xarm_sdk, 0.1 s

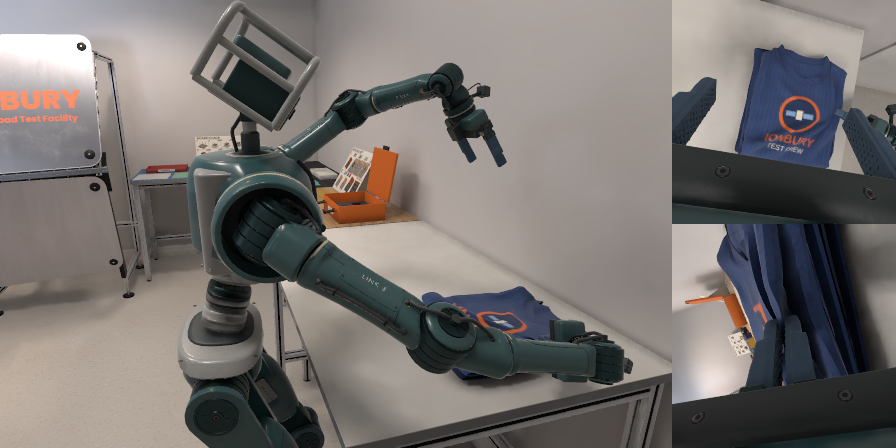R 625 -184 74, 21 89 -40, -10 -39 -92, 5. L 575 44 440, 53 -2 -85, 6 -100 6, 110. Base. Camera 30 -895 581, 18 94 -28, 98 -19 -1
right.set_servo_cartesian([625.0, -184.2, 73.8, -113.7, 0.4, -13.4])
right.set_gripper_position(40)
left.set_servo_cartesian([575.4, 43.5, 439.8, 175.9, -31.9, 5.9])
left.set_gripper_position(850)
base.move(0.0, 0.0, 0.0)

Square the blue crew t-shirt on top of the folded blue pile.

right.set_servo_cartesian([625.7, -183.4, 75.8, -113.8, 0.4, -13.4])
right.set_gripper_position(272)
base.move(0.0, -0.1, 0.0)
